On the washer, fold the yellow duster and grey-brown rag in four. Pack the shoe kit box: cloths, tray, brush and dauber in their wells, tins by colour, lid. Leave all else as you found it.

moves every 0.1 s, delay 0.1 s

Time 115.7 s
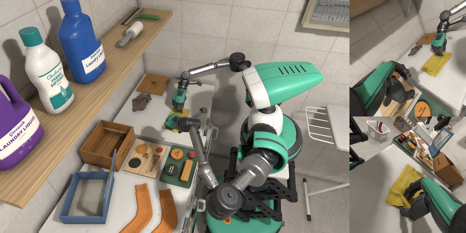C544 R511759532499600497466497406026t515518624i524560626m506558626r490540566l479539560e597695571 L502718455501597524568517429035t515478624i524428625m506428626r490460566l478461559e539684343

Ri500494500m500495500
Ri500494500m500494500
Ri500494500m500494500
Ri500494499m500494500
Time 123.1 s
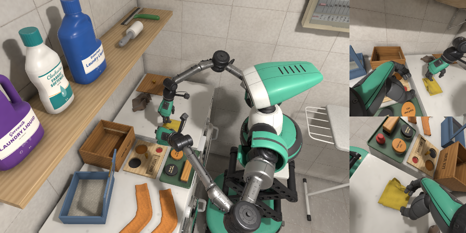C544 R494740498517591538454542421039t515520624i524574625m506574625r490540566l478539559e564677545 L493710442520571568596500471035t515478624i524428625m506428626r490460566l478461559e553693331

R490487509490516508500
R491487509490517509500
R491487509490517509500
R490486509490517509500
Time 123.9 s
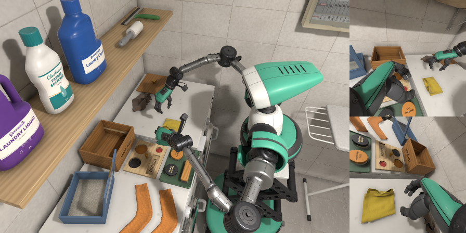C544 R486730504505600506417507445038t515520624i524574625m506573625r490540566l478539559e576676556 L493710441520571568596500472035t515478624i524428625m506428626r490460566l478461559e553693331

R489500546497523503500
R488504558499526501500
R488506563500527500500
R488506563500526500500e508499504
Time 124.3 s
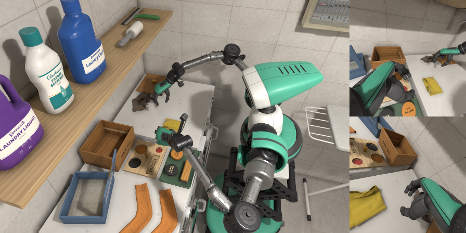C544 R481729520501600500404501474038t515520624i524574625m506573625r490540566l478539559e582675560 L493710441520571568596500472035t515478624i524428625m506428626r490460566l478461559e553693331

R489506563501526500500
R489505561501526500500
R489504558501525500500
R492504547501519500500
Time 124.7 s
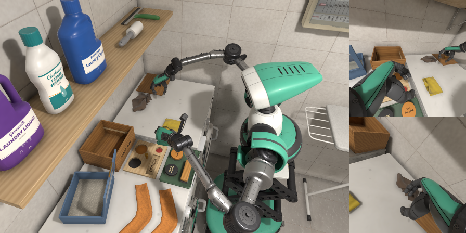C544 R476731545500600500400500510038t515520624i524574625m506573625r490540566l478539559e584676561 L492710441520571568596500472035t515478624i524428625m506428626r490460566l478461559e553693331

R495503528501512500500
R497501512e497497497
hold
hold
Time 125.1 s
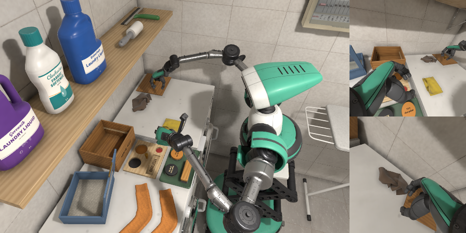C544 R474733558501600500404501529038t515520624i524574625m506573625r490540566l478539559e582677561 L493710441520571568596500472035t515478624i524428625m506428626r490460566l478461559e553693331

hold
hold
R497502501500505500500
R494505501500511500500t501505499i499498499m500498499r500500499
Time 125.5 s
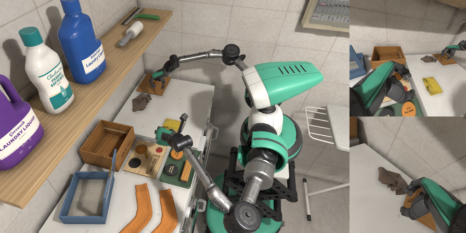C544 R474733558501600500404500529038t515520624i524574625m506573625r490540566l478539559e582676560 L493710441520571568596500472035t515478624i524428625m506428626r490460566l478461559e553693331

R489511502500519500500t500501500i500498500m500499500r500501500
R485515504500525501500t500504500i500498500m500498500
R482519505501530501500t500507499i500496500m500496500r500501498l501501498e470510479 Le499500500
R480519505501533501500t500499500i500501500m500500501r500499500l501500500
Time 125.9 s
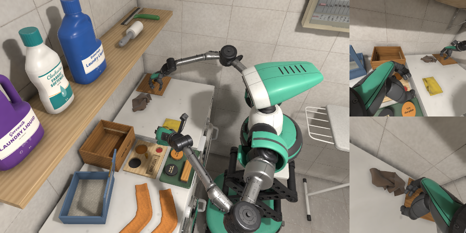C544 R470737559500600500413500550035t515522624i524572625m506572625r490541566l478539559e576676556 L493710441520571568596500472035t515478624i524428625m506428626r490460566l478461559e553693331

R479520505501534500500i500501500m500501500r500499501
R480519506501533500500
R483517505501529500500l500500501
R487514503501524501500
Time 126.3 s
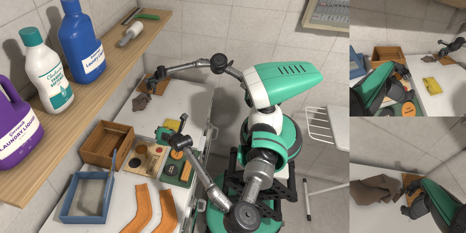C544 R462745562500600501444500583034t515522624i524572625m506572625r490540566l479539559e561683543 L492710441520571568596500472035t515478624i524428625m506428626r490460566l478461559e553693331

R492508501501515501500
R496504501500508501500
hold
hold
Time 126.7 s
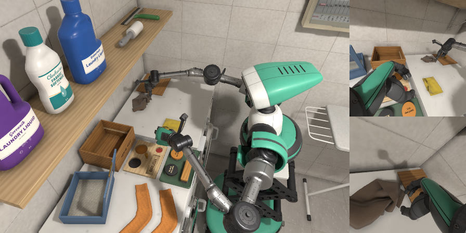C544 R458748563500600501465499594035t515522624i524572625m506572625r490540566l479539560e553692531 L492710441520571568596500472035t515478624i524428625m506428626r490460566l478461559e553693331

hold
R500500500
hold
R501502500
R501507501501501499500
R501513501501502499500
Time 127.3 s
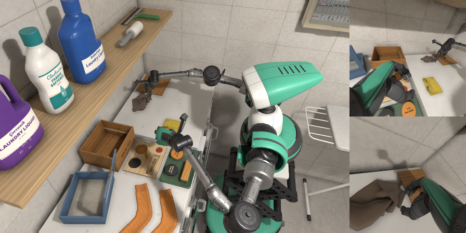C544 R458749563499600501466499594035t515522624i524572625m506572625r490540566l479539560e552692530 L492710441520571568596500472035t515478624i524428625m506428626r490460566l478461559e553693331

R500519500500502500500
R500519501500502501500
R501518501
R501513500500501500500
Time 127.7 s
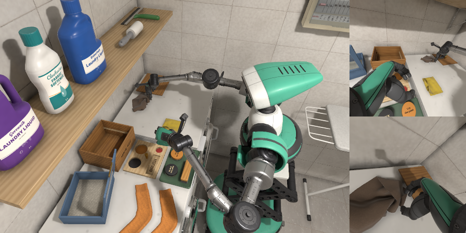C544 R458755563500600501468498595035t515522624i524572625m506572625r490540566l479539560e551696528 L492710441520571568596500472035t515478624i524428625m506428626r490460566l478461559e553693331

R500508500
R500504500
hold
hold
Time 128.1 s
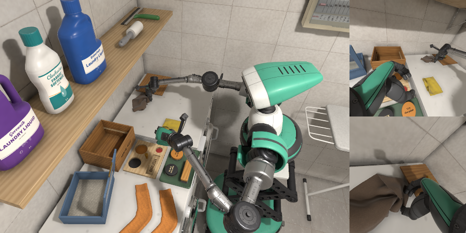C544 R458759563500600501469499595035t515522624i524572625m506572625r490540566l479539560e551699527 L493710441520571568596500472035t515478624i524428625m506428626r490460566l478461559e553693331

hold
R500502500
R500504500
hold
hold
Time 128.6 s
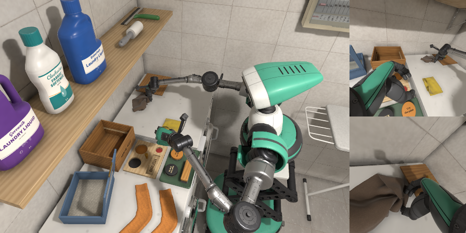C544 R458759563500600502469498595035t515522624i524572625m506572625r490540566l479539560e551699527 L493710441520571568596500472035t515478624i524428625m506428626r490460566l478461559e553693331

hold
Rt500502500i500498500m500498500
Rt500504500i500496500m500496500
Rm500496500
Rt500504500i500496500m500496500
Rt500505500i500496500m500496500
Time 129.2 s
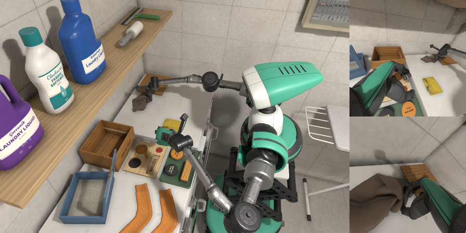C544 R458759563499600501469499595031t515523624i524569625m506568625r490540566l479539560e551700527 L493710441520571568596500472035t515478624i524428625m506428626r490460566l478461559e553693331

Ri500496500m500496500
Rt500506500i500496500m500496500
Rt500506500i500496500m500496500
Rt500507499i500496500m500496500
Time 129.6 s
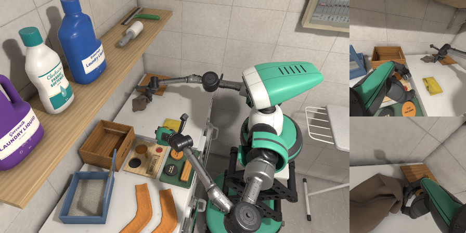C544 R458759563499600501469499595025t515524625i524564625m506563625r490540566l479539560e551699527 L493710441520571568596500472035t515478624i524428625m506428626r490460566l478461559e553693331

Rt500508499i500496500m500495500
Rt500508499i500495500m500495500
Ri500495500m500495500
Rt500505500i500495500m500495500
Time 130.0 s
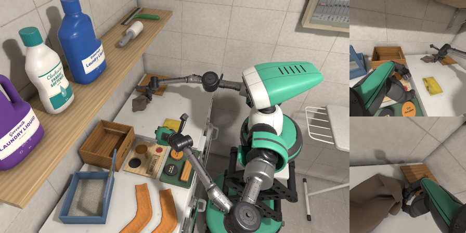C544 R458759563499600501469499595014t515530624i524559625m506558625r490540566l479539560e551699527 L493710441520571568596500472035t515478624i524428625m506428626r490460566l478461559e553693331

Rt500505500i500495500m500495500
Rt500505500i500495500m500495500
Rt500507500i500495500m500495500
Rt500507500i500495500m500495500
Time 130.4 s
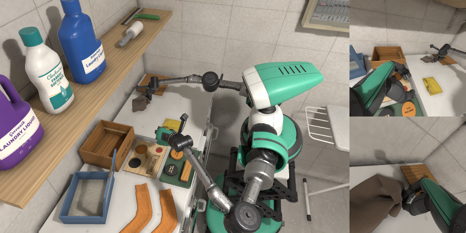C544 R458759563499600501469498595005t514533625i524553625m506552625r490540566l479539560e551699527 L493710441520571568596500472035t515478624i524428625m506428626r490460566l478461559e553693331

Rt501508499i500495499m500496500
Rt501509499i499495499m500497500
Rt501510499
Rt500508499i499501500
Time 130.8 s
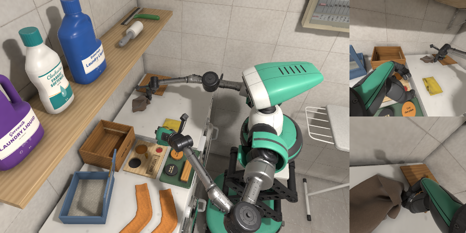C544 R458759563499600501469498595000t515536626i524548625m507549626r490540566l479539560e551699527 L493710441520571568596500472035t515478624i524428625m506428626r490460566l478461559e553693331

Rt501511497i499498500m499495498r500500499l500500499
Rt501516494i499496498m499493496r500500497l500500497
Rt501518493i498493497m499491495
Rm499492496r500500497
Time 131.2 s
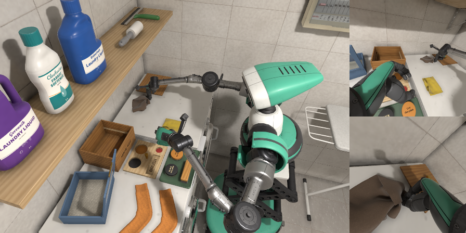C544 R458759563499600502469498595000t516539625i523545624m506548626r490540565l479539558e551699527 L493710441520571568596500472035t515478624i524428625m506428626r490460566l478461559e553693331

Ri499497499r500500497l501501497
Rr500500497
Rr500500497
Rr500500497l500500498
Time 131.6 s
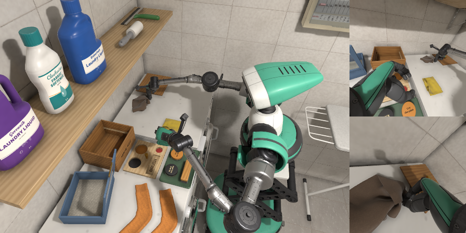C544 R458759563499600502469498595000t515539625i523546624m506548626r490540561l479540554e551699527 L493710441520571568596500472035t515478624i524428625m506428626r490460566l478461559e553693331

Rl500500498
R500503500t501514495i499499499m500496497
R500500500t500500498i502509502m500508500r500500502l500500502
R500494499t500486500i502523503m500522501r500500504l500499503
R500486500t500480500i501525502m500525501r500499504l500499503
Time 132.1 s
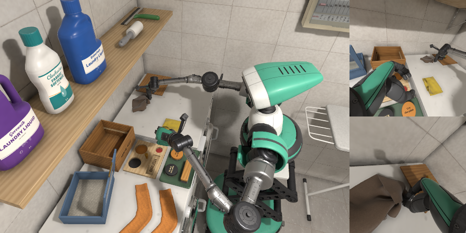C544 R458759563500600502469499595000t515539624i523548625m506551625r491540560l479540554e551700526 L493710441520571568596500472035t515478624i524428625m506428626r490460566l478461559e553693331

R501479500i500522499m500520499r500500502
R501476500i499512498m500509499r500500502l500500502
R501478500i499505499m500502499
R500484499r500500502l500500502
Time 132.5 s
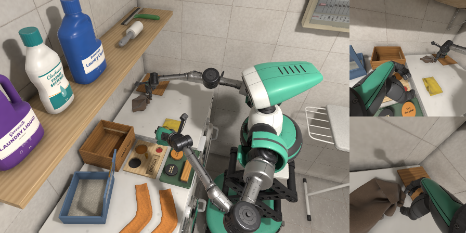C544 R458751563500600502469498595040t515520625i524574625m506575625r491539563l479539557e552695529 L493710441520571568596500471035t515478624i524428625m506428626r490460566l478461559e553693331

R501491500l500500502
R500496500r500501501
Rr500501501
hold
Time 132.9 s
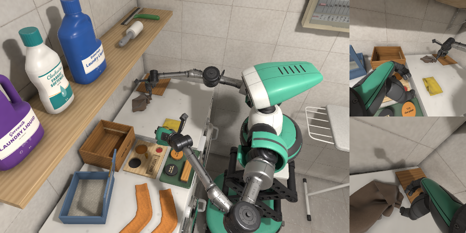C544 R458748563500600502469498595040t515519625i523574625m506574625r491540565l478539559e552693529 L493710441520571568596500472035t515478624i524428625m506428626r490460566l478461559e553693331

hold
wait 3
R501503500t500502499
R501506501t500507499i500497500m500498500
R501512502t500503500i500498500
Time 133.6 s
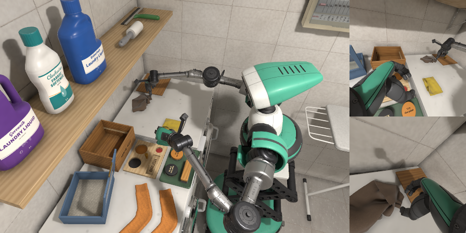C544 R458749563500600502469498595039t515520624i523574625m506574625r491540566l478539559e552693529 L493710441520571568596500472035t515478624i524428625m506428626r490460566l478461559e553693331

R501516502t500502500m500499500
R501519501t500506499i500497499m500497499r499500499l501500499
R501517502t500501500i500499500m500499500r499500500l500500501
R501514501t500505499i500497500m500498500r500500499l500500499
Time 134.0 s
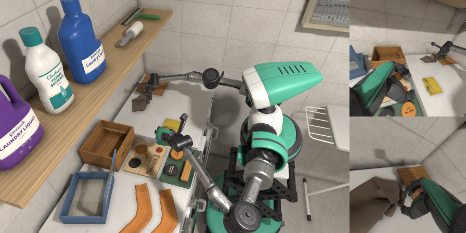C544 R459755564500600501469499595031t515526624i523571625m506571624r490540565l479539559e552696529 L492710441520571568596500472035t515478624i524428625m506428626r490460566l478461559e553693331

R501511500t500496501i500500501m500500501r500500501l500500501
R500508500
R500505500i500501500
hold
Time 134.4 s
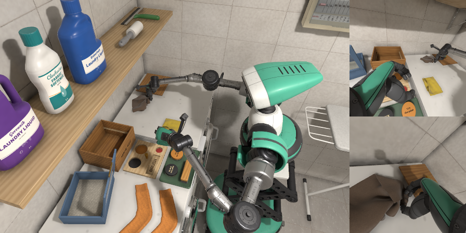C544 R459759564500600501469499595032t515523624i523570626m506571625r490540566l479539560e552699529 L493710441520571568596500472035t515478624i524428625m506428626r490460566l478461559e553693331

R501501500
hold
hold
R500501500t499500500
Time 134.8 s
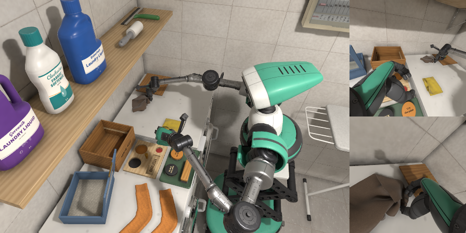C544 R459759564500600502469498595033t516523625i523571625m506571625r490540566l479539560e552699529 L493710441520571568596500472035t515478624i524428625m506428626r490460566l478461559e553693331

hold
Ri501501500
R500502500
R500503500
R500504500t499500499
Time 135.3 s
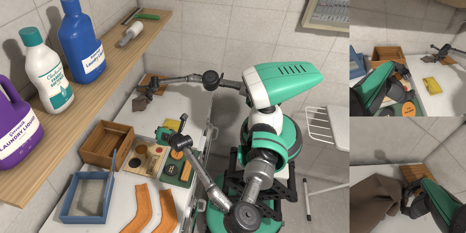C544 R459759564500600501469498595033t515523625i524571625m506571625r490540566l479539560e552699529 L493710441520571568596500472035t515478624i524428625m506428626r490460566l478461559e553693331

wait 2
Rt499499500
hold
Rt499501500i500498500m500497500
Rt500503500i500496500m500495500
R501503499
